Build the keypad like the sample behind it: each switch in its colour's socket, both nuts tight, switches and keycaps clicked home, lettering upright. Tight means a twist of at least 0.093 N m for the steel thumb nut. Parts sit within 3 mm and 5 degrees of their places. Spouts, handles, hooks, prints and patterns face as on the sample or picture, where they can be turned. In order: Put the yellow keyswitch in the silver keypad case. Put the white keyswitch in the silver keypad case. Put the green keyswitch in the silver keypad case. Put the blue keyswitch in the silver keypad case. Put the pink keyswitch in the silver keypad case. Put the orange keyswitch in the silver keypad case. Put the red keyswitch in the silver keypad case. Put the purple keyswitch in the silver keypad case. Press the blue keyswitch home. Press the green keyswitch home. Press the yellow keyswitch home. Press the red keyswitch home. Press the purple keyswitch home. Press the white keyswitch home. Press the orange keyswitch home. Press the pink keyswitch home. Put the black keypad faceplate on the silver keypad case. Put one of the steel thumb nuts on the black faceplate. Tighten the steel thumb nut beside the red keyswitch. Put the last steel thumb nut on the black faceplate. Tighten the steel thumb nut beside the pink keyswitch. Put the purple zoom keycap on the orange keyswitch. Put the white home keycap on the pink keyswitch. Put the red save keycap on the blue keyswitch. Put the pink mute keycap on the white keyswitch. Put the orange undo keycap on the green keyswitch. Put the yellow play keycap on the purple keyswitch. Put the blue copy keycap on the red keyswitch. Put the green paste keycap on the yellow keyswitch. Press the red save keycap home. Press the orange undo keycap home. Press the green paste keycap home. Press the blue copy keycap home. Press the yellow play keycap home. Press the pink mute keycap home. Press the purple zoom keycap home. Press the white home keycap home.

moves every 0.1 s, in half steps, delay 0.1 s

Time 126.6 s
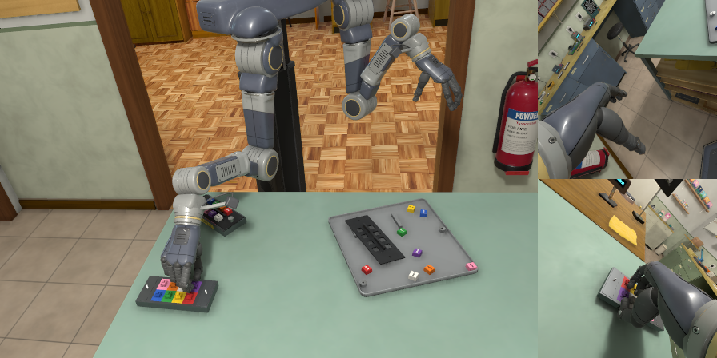C534 R431685431496598481481480404010t518529607i518565608m506543572r490541564l478540558e468671529 L602658569500600500427500569096t515512623i521394624m504394625r487393622l472396602e553673610

R478450505m500500501r500500502l500500501
R470468506m500500501
R470484506r500500501
R478492505l501499501
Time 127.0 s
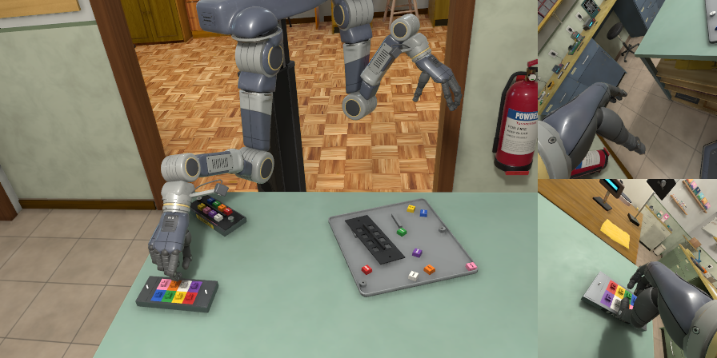C534 R426677432496598481481480404010t518529607i518565608m506543574r490540566l478540559e465669525 L602658569500600500427500569096t515512623i521394624m504394625r487393622l472396602e553673610

R490498505
hold
hold
hold
Rt500500501i500501502
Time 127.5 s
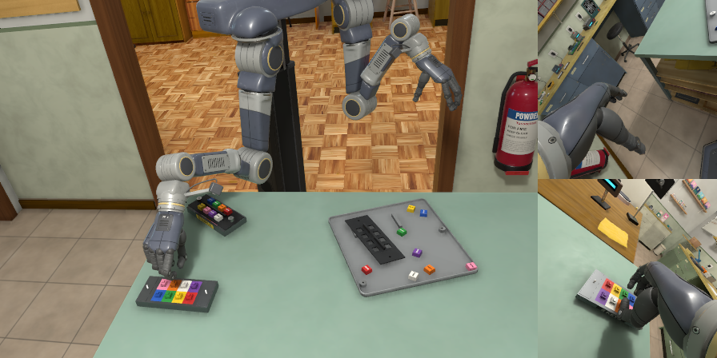C534 R424677432496598481481480404010t518529607i518565608m506543574r490540566l479539559e464669525 L602658569500600500427500569096t515512623i521394624m504394625r487393622l472396602e553673610

Rt500494508i498509510
Rt501480517i497524517
Rt501467516i498533513
Rt498467508i500527505
Ri501515499
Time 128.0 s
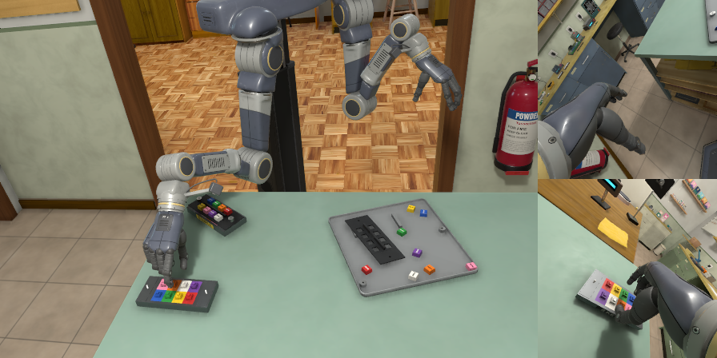C534 R424677432496598481481480404050t519504625i515594625m506543574r490540566l479539559e464669525 L602658569500600500427500569096t515512623i521394624m504394625r487393622l472396602e553673610

Rt496489498i500508499
hold
Rt499498499
hold
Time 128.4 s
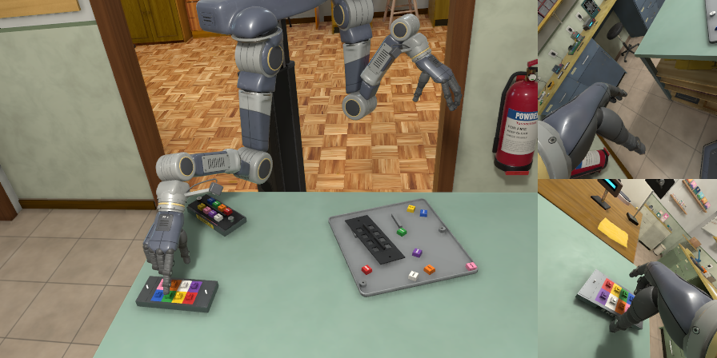C534 R424677432496598481481480404072t515488623i515605624m506543574r490540566l479539559e464669525 L602658569500600500427500569096t515512623i521394624m504394625r487393622l472396602e553673610

hold
hold
R498496502t500513502i500486502
R496496502t500518502i500482502
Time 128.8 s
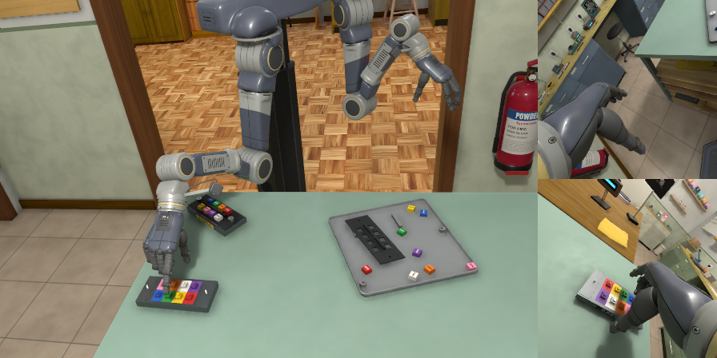C534 R424677432496598481481480404068t515490623i515603624m506543574r490540566l479539559e464669525 L602658569500600500427500569096t515512623i521394624m504394625r487393622l472396602e553673610

R494498502502500500500t500517501i500484501
R492500503504500500500t500512500i500488500
R490498505506500500500t500512500i500488500
R488498505506500500500t500515500i500488500
